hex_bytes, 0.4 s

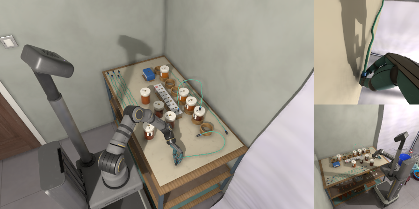R 122 1163 593, -23 64 -73, 93 -6 -35, 0, tips 13 39 103, 12 59 105, 6 37 53. Base. Camera 1187, 0 73 68, 100 0 0

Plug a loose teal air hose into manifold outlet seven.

5D97465B17E78AD8B4FFF800800800800800800800800800800800800
